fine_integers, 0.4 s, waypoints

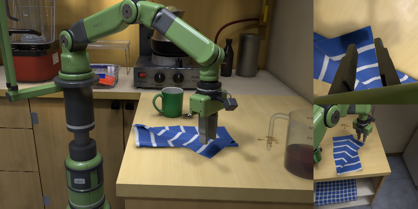R 575 77 863, 6 0 -100, 5 -100 0, 30. Camera 1002 -519 1234, -68 64 -35, 68 73 1
57457,7652,86266,-31380,-861,-960,3013

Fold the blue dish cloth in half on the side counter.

58295,7331,82278,-31306,-1727,-1066,3013
